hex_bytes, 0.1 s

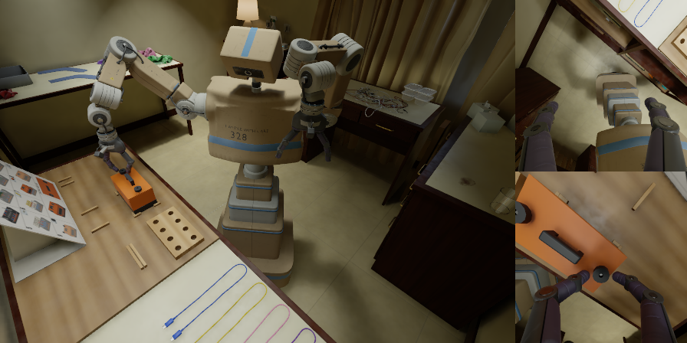R -519 635 769, 0 100 1, -99 0 15, 33, tips 0 -25 146, 0 25 147. L 148 443 614, 0 100 0, -100 0 9, 126, tips 0 75 146, 0 -74 147. Base. Camera 1556, 1 64 77, 100 -2 0

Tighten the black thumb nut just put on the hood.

7FD8028067FA7FF783BAF800800800800800800800800800800800800000800800800800800800800800800
